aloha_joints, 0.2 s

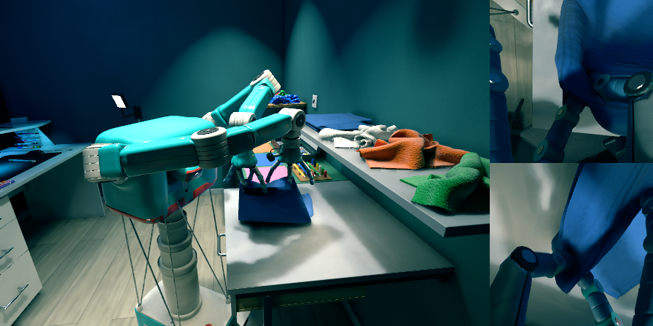R joints 107 5 -68 50 94 -97 -39, 483 91 942, -1 0 -100, -29 96 0, 2, tips 0 -6 119, 75 0 122, 0 9 120, -75 0 122. L joints 126 34 -97 107 -59 67 173, 353 7 938, 0 -1 -100, 9 100 -1, 2, tips 0 25 122, 81 0 120, 0 10 118, -75 0 122. Torso joints 334. Base. Camera 720 -697 1298, -43 84 -33, 89 45 -3
[2.202, 0.590, -1.689, 1.864, -1.030, 1.166, 3.017, 0.02, 0.000, 0.025, 0.122, 0.081, 0.000, 0.120, 0.000, 0.010, 0.118, -0.075, 0.000, 0.122, 1.860, 0.096, -1.181, 0.881, 1.649, -1.696, -0.689, 0.02, 0.000, -0.006, 0.119, 0.075, 0.000, 0.122, 0.000, 0.009, 0.120, -0.075, 0.000, 0.122, 0.334, 0.000, 0.000, 0.000]

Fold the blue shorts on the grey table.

[2.202, 0.589, -1.688, 1.864, -1.029, 1.166, 3.017, 0.00, 0.000, -0.002, 0.106, 0.085, 0.000, 0.117, 0.000, 0.037, 0.088, -0.075, 0.000, 0.121, 1.860, 0.095, -1.181, 0.880, 1.648, -1.696, -0.689, 0.00, 0.000, 0.012, 0.104, 0.075, 0.000, 0.122, 0.000, -0.021, 0.094, -0.075, 0.000, 0.122, 0.334, 0.000, 0.000, 0.000]
